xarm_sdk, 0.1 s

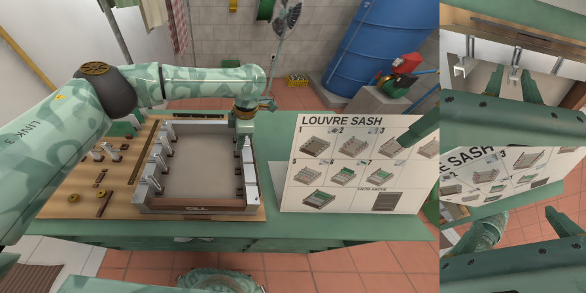R 402 -364 1058, -1 -1 -100, -1 -100 1, 110. L 546 -30 864, 0 0 -100, -100 -8 0, 32. Base. Head 5 50. Camera 198 7 1245, 64 6 -77, 9 -100 0
right.set_servo_cartesian([401.7, -363.7, 1057.9, 179.6, 0.4, -0.4])
right.set_gripper_position(850)
left.set_servo_cartesian([545.7, -29.8, 864.3, -179.9, 0.2, -85.2])
left.set_gripper_position(244)
base.move(0.0, 0.0, 0.0)
head.move(5.4, 49.9)

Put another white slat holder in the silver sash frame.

right.set_servo_cartesian([401.5, -363.6, 1058.1, 179.6, 0.4, -0.4])
left.set_servo_cartesian([546.2, -30.0, 869.7, -179.8, 0.1, -85.2])
base.move(0.2, -0.2, 0.0)
